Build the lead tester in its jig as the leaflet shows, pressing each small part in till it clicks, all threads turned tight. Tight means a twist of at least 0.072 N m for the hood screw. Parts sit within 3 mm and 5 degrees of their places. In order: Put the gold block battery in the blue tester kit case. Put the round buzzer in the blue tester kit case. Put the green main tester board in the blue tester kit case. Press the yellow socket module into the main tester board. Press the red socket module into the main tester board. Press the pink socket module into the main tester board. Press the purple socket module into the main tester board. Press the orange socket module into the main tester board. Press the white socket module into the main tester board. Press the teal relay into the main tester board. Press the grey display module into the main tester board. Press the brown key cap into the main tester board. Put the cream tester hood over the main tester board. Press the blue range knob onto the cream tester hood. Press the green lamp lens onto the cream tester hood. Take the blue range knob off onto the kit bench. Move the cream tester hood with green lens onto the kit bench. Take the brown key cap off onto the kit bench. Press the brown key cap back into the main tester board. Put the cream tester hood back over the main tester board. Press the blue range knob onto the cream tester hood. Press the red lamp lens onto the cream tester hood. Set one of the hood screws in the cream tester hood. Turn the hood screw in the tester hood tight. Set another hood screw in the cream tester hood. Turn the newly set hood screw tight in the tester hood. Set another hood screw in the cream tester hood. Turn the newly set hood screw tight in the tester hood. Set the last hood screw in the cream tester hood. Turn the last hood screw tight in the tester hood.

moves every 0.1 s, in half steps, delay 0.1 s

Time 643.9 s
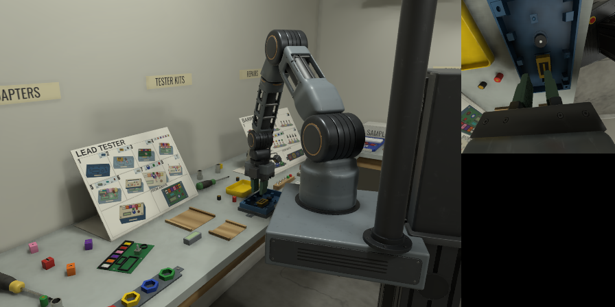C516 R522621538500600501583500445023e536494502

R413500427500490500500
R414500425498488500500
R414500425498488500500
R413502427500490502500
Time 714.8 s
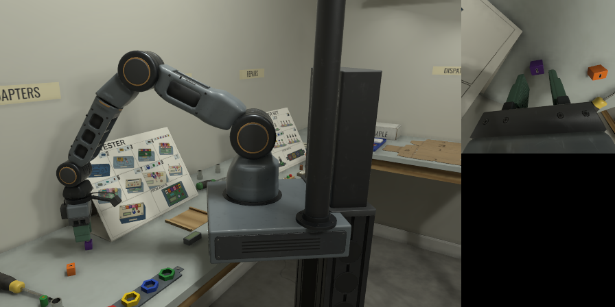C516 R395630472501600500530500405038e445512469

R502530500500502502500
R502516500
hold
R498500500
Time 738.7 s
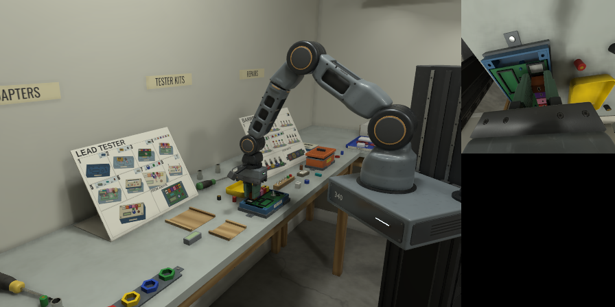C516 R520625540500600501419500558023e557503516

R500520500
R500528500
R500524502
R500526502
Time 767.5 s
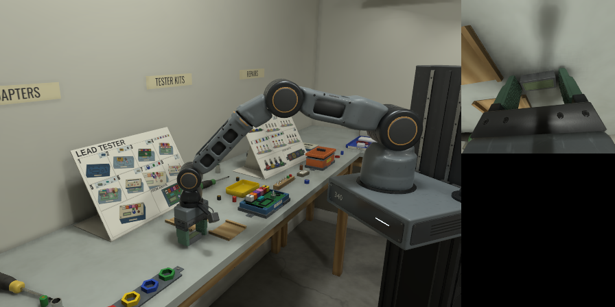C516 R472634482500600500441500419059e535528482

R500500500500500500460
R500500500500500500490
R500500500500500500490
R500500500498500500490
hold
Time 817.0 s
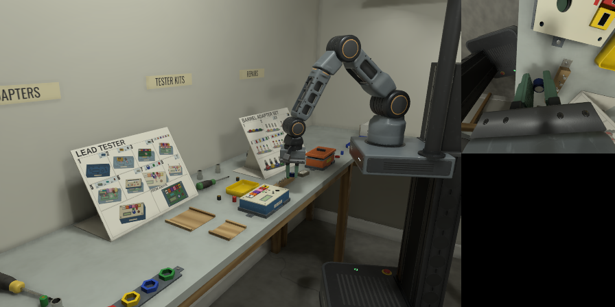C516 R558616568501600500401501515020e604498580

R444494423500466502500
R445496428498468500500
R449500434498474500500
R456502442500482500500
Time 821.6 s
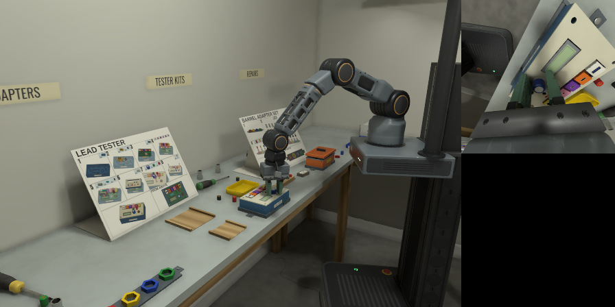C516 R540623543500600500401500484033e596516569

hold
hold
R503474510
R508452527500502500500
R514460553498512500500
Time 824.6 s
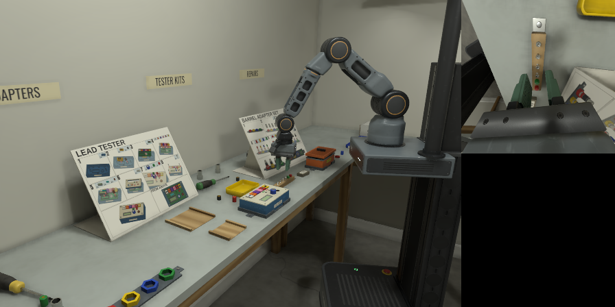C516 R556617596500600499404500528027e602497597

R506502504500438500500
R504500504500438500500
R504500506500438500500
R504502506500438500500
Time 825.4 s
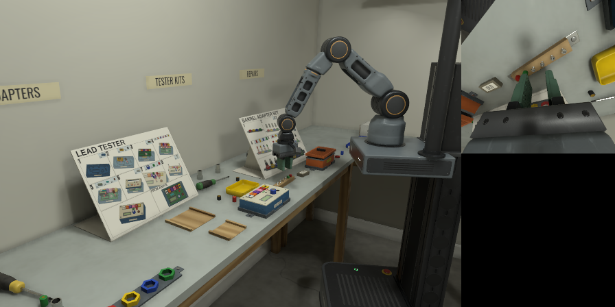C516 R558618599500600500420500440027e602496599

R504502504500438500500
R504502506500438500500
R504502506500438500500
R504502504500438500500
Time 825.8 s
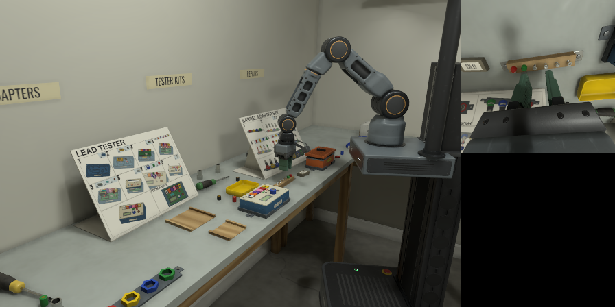C516 R559619600501600500460500408027e602496599

R504502504500438500500
R504502506500438500500
R506502506500438500500
R506502506500438500500
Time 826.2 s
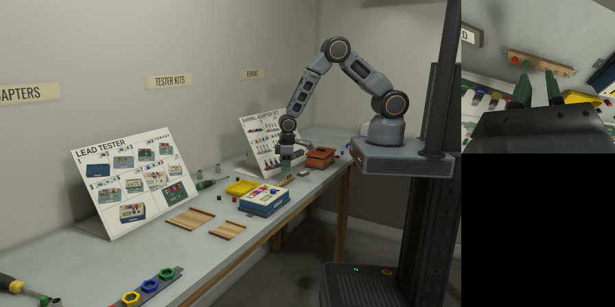C516 R560619601500600500505500400027e602496600

R504502506500438500500
R504504506500438500500
R504504504500438500500
R504502504500440500500
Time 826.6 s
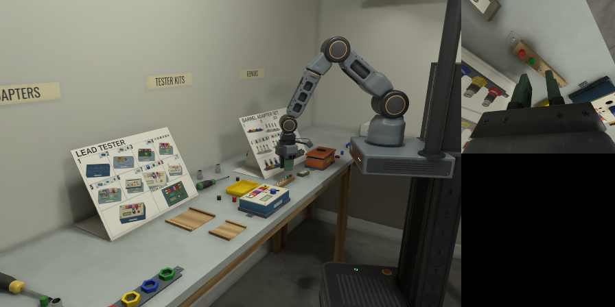C516 R561620602500600500549500413027e602496601

R504502504500442500500
R504504506500446500500
R506506506500456500500
R507514509500474500500
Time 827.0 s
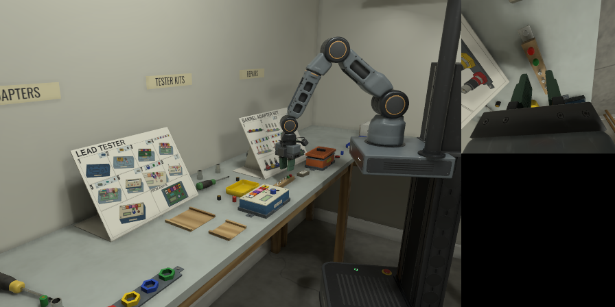C516 R562621603500600500578500438027e602497601

R507520509500490500500
R504516506
hold
hold
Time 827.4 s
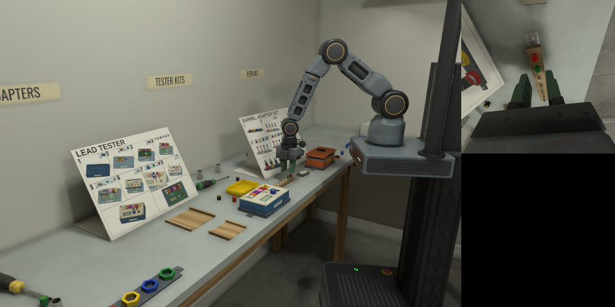C516 R563624605500600500581500442027e601498602

hold
hold
R502516500
R502530502
R502532502
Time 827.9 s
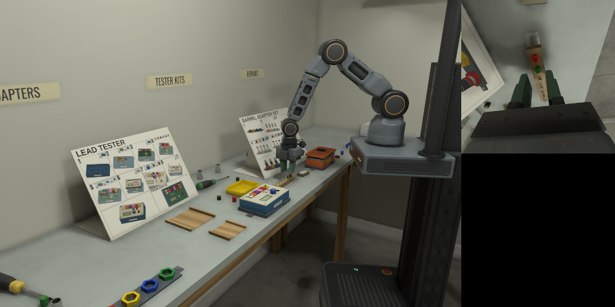C516 R563626605500600500581500442027e599501602

R500522500498500500500
R500512500
hold
hold
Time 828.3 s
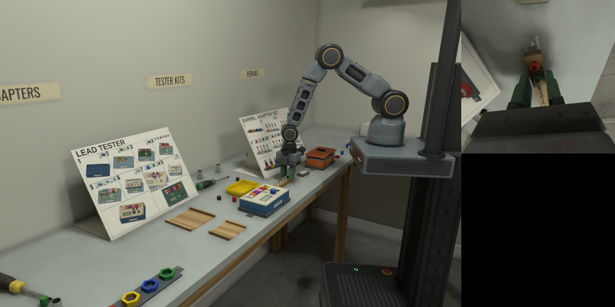C516 R563630605500600500581499441027e597503603

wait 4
R502500500500500500473
hold
R500500500
hold
hold
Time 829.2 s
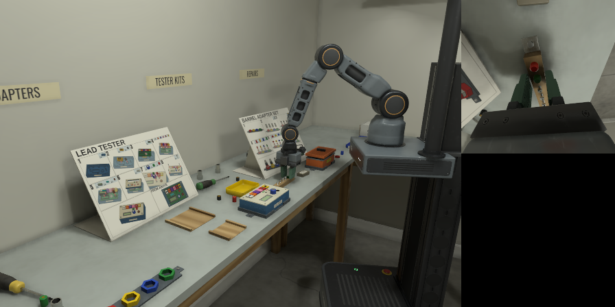C516 R563630605500600500581499441014e597503603

hold
hold
hold
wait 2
R498472498
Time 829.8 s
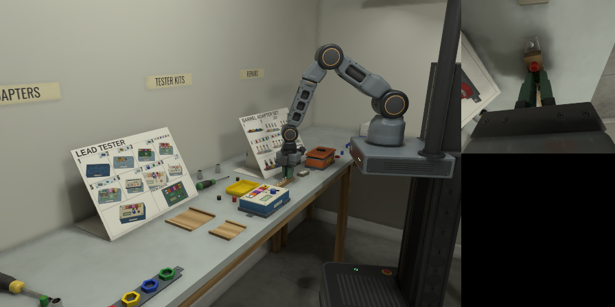C516 R563630605500600500581499442011e597503603

R495448490500502500500
R481442462500514500500
R467454437500528500500
R458470424500542500500
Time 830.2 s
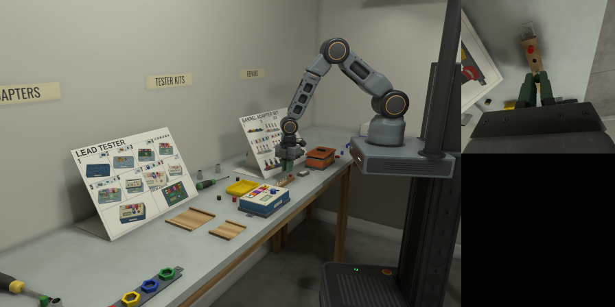C516 R558618595500600500572500431011e602497598

R460484425500552500500
R462492427500558500500
R462494427500560500500
R460494427500560500500
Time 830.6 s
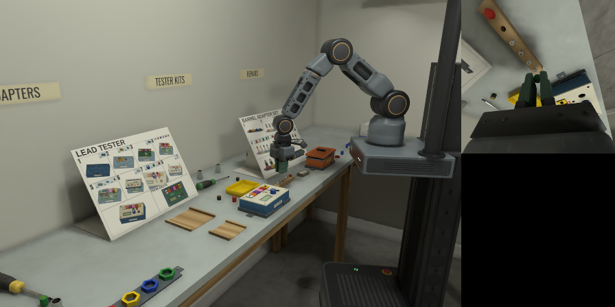C516 R549616580500600500537500407011e601499589

R460496427500560500500
R460496427500560500500
R462496427500558502500
R463496429500558502500
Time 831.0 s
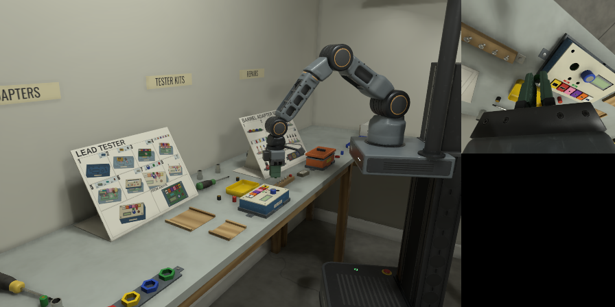C516 R542616566500600501500501400011e598505581

R463496431500554502500
R465500435498544500500
R468504441498532500500
R477508458500518500500
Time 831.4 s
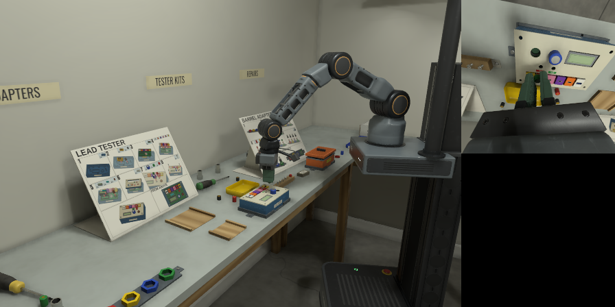C516 R534616552500600500467500406011e596513575

R486512473
R493510487
hold
hold
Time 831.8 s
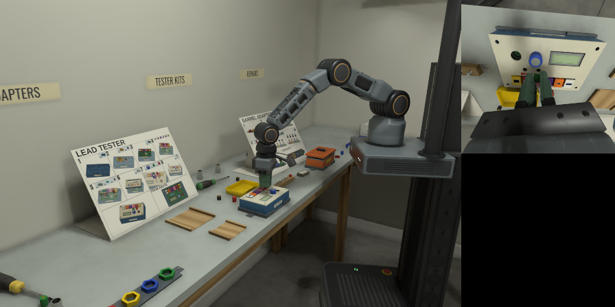C516 R532617548500600501465501406011e595516572

hold
hold
R500508500
R498518500498498500500
R498518498
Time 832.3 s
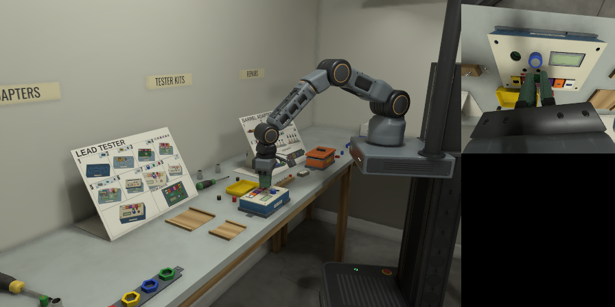C516 R532620548500600500465500406011e594517572

R500514500
hold
R500502500
hold
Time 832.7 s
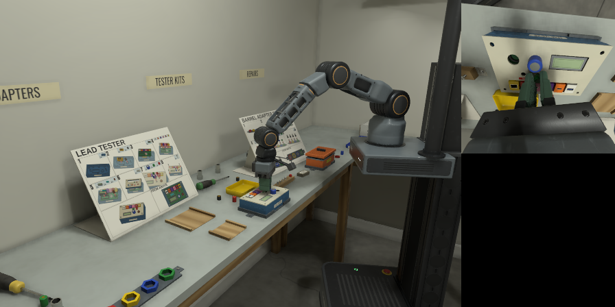C516 R532621548500600500465500406011e594519572

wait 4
R500502500
R500504500
R500504500
R500504500
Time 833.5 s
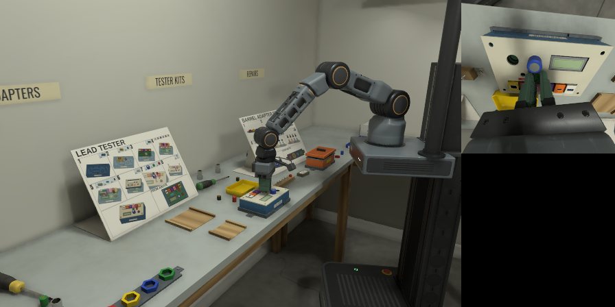C516 R532622548500600500465500406011e593519572

R498504502
R498506502
R500510500
R502518500
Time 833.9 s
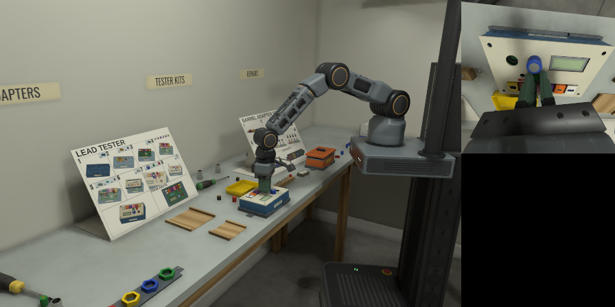C516 R532622548500600500465500406011e593520572

R502524500
R502530500502500500500
R502532500
hold
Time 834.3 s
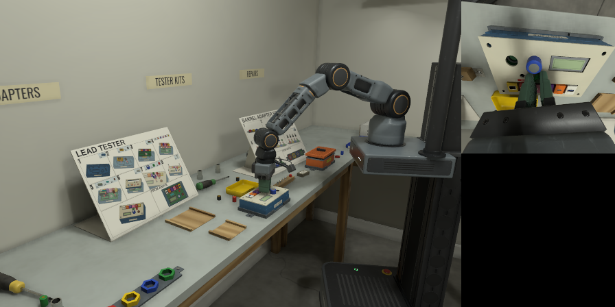C516 R532623548499600500465500406011e593520572

hold
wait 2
R502520500
R502510500
R502506500
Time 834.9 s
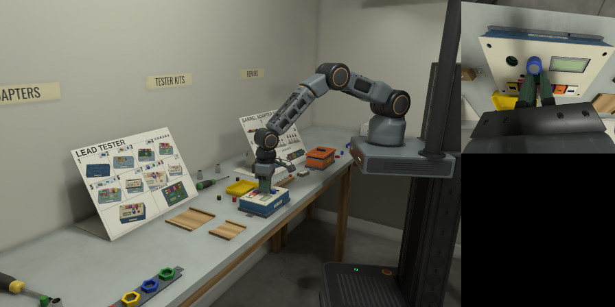C516 R532623548500600500465500406011e593520572

R502502500500500500513
hold
hold
hold
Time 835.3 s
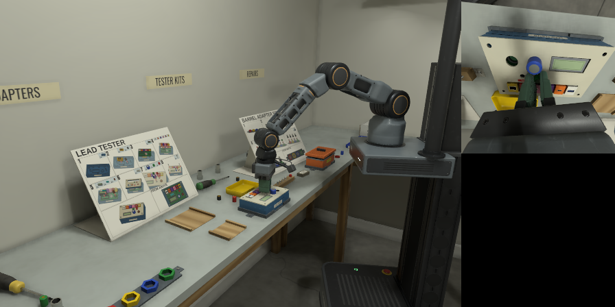C516 R532623548500600500465500406019e593519572

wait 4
R500500500500500500505
hold
hold
hold
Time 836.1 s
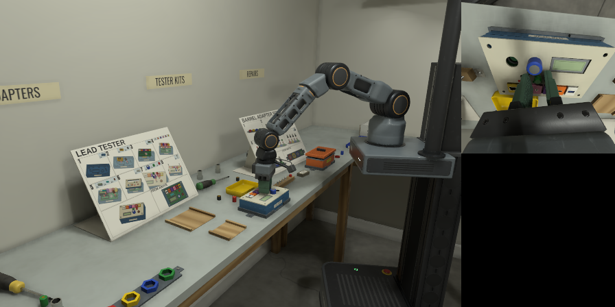C516 R532623548500600500465500406028e593520572

R504500498498504498500
R512498495498508496500
R521498492498508496500
R525498490
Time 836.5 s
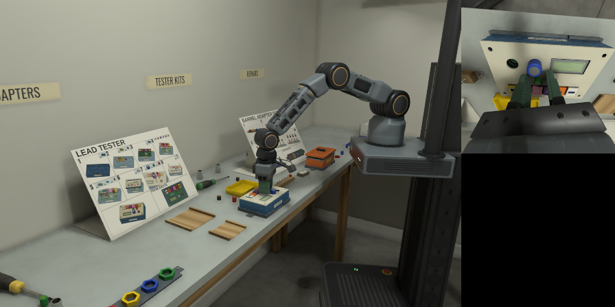C516 R534623547501600499462500408029e594519572

R523500492
R514502495
R506504498
R502504500
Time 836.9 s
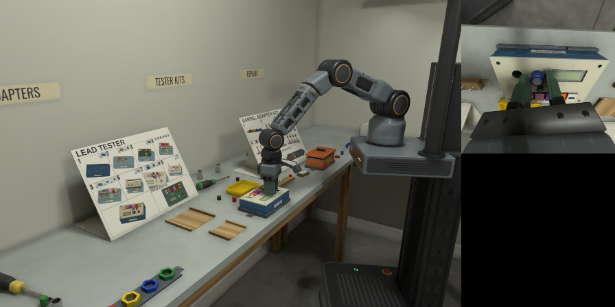C516 R538623546502600499461500408029e595517571

R500504500
hold
hold
hold
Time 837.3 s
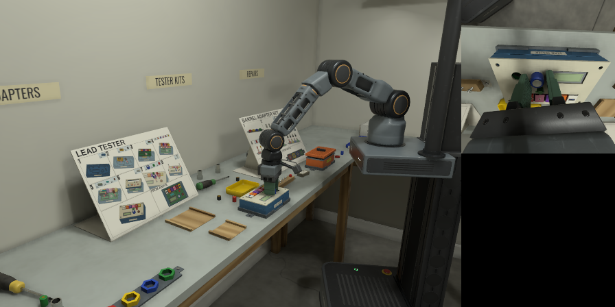C516 R538623546502600499461500408029e595517571

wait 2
R500502500
R502502500
R502502500
hold
R500500500500500500471
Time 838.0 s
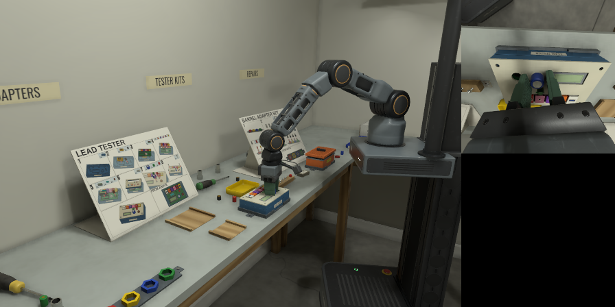C516 R538624546502600499461500408029e595517571

hold
hold
hold
hold
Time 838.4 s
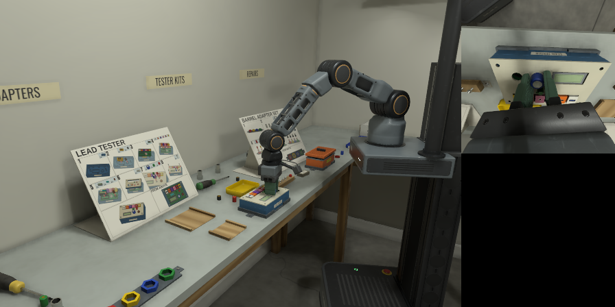C516 R538624546502600499461500408021e595517571

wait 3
R500504502500500498500
R500508502
R500512502500500496500
R500514500498500494500
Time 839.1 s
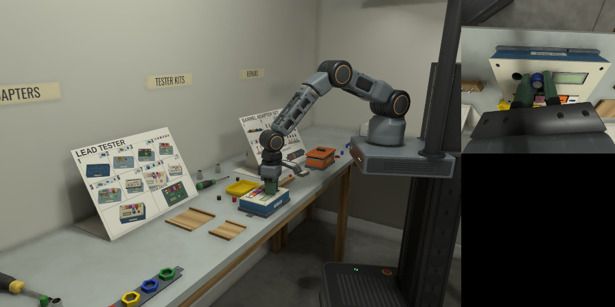C516 R538624546503600499461500408021e594518571

R500516500498502494500
R500518500497502492500
R500518500497500490500
R500516500495500488500
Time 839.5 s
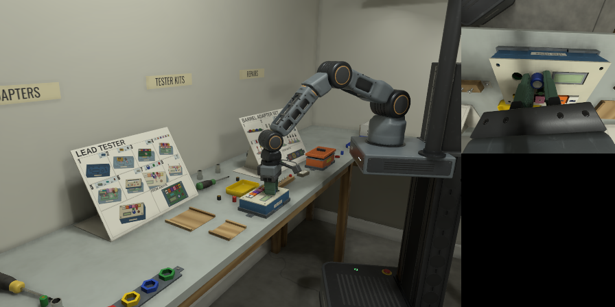C516 R538624546505600498461500408021e594519571

R500516502495500486500
R500516502495500486500
R500518502497500492500
R500518502497500492500
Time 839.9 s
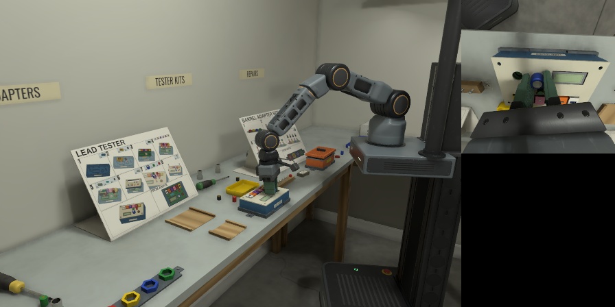C516 R538623546511599495461500408021e593521572

hold
hold
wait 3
R500512500500500498500
R500506500
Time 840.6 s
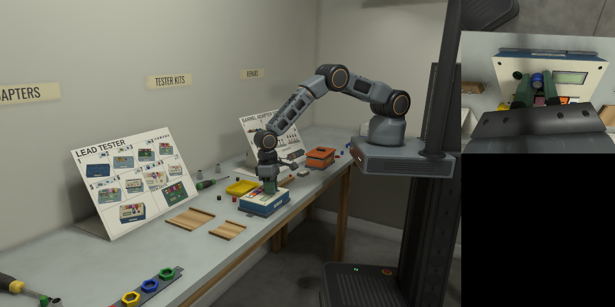C516 R538623546513599495461500408021e593521572

R500502500500500500500
R500498500502500502500
R500494500503500508500
R500492500503500512500
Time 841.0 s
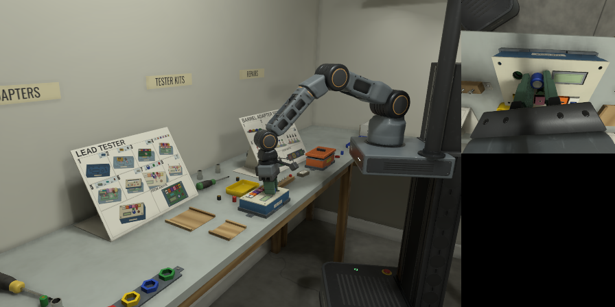C516 R538623546512599496461500408021e593519572

R500490500503500512500
R500488500503500508500
R500486502
R500484500
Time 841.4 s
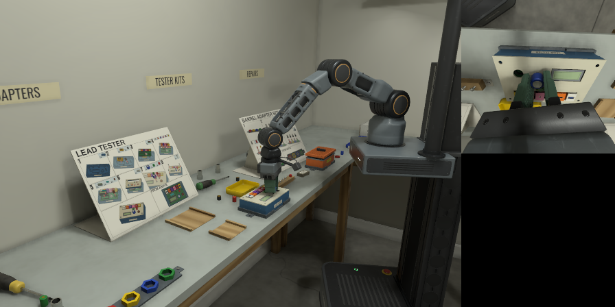C516 R538620546504600498461500408021e595516571

R500482500
R500484500
R500490502
R500496502
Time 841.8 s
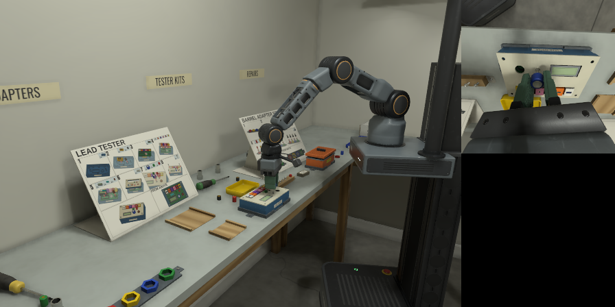C516 R538617546504600498461500408021e596514572

hold
hold
hold
R509486511
R520474524
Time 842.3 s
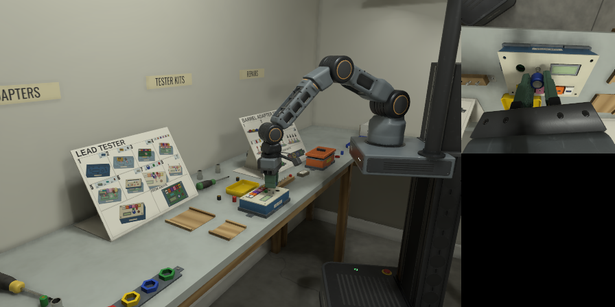C516 R539616546504600498461500408021e597512572

R538482547502500502500
R553500566
R560512575
R560516577502502500500
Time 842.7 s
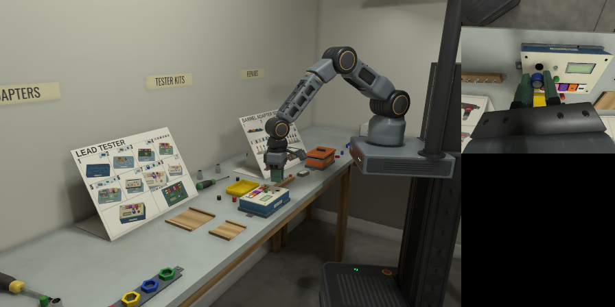C516 R549615559503600498461500408021e601502578

R560522575502502502500
R559526573
R555534568502500502500
R549542562
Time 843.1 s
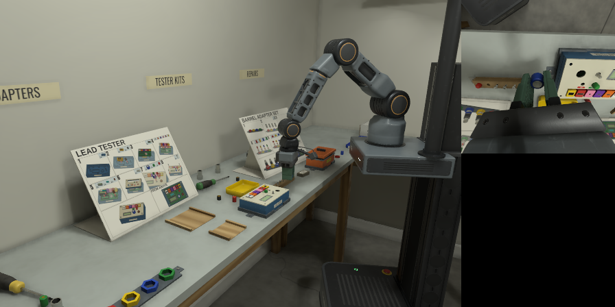C516 R561620574501600499460500408021e603498585

R537548545
R522550528
R509544513
R504534504
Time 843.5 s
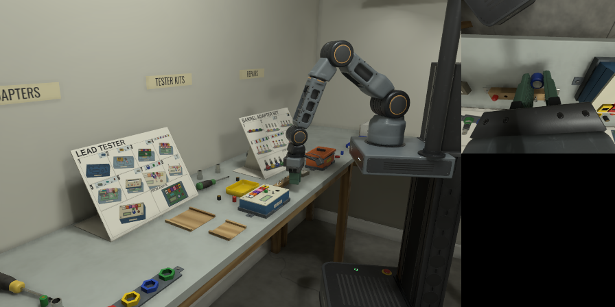C516 R567630581501600500460500408021e598503587

R500518500
hold
hold
hold
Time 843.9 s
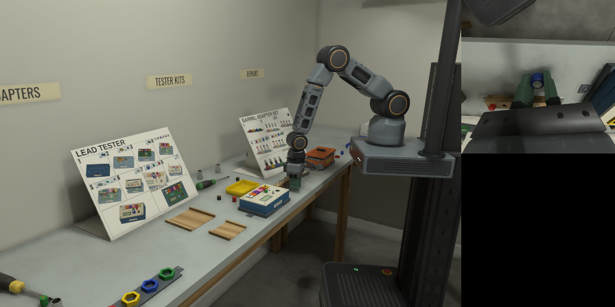C516 R567633581501600500460500408021e597504587

R500500500
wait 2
R500502500
R500508500
R500510500
R500510500
R500508500
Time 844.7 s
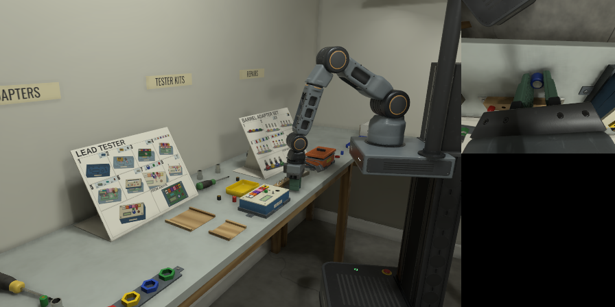C516 R567635581501600500460500408021e596506587

R500508500
R500508500
R502508500
R500500500
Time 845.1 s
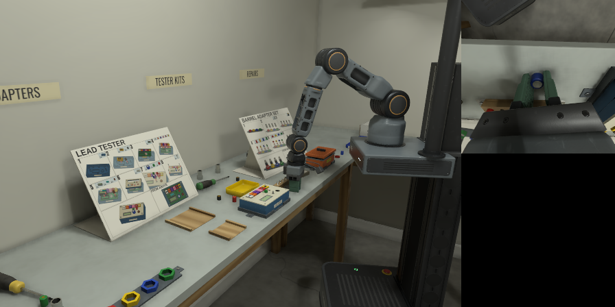C516 R567635581501600500460500408021e596507587

hold
hold
hold
hold
hold
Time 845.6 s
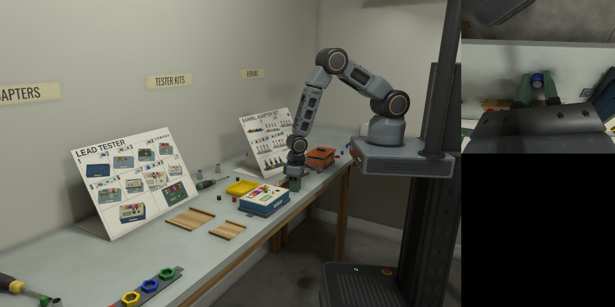C516 R567635581501600500460500408021e596507587

hold
R500498500500500500513
hold
hold
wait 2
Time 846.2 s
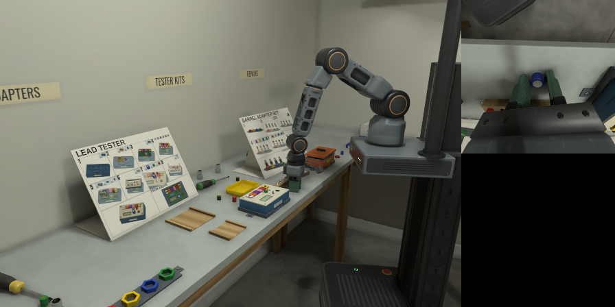C516 R567635581501600500460500408034e596506587

hold
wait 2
R500484500
R500466500
R498452498
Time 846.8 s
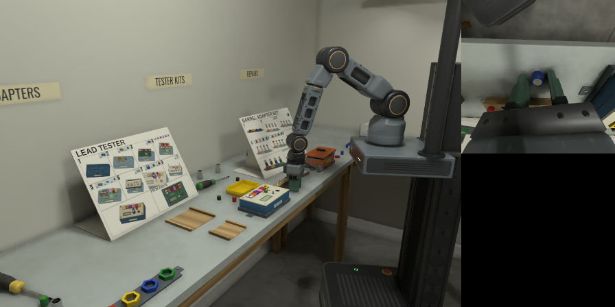C516 R567631581501600500460500408034e598504587

R491448491
R469448465
R446452442
R432466424
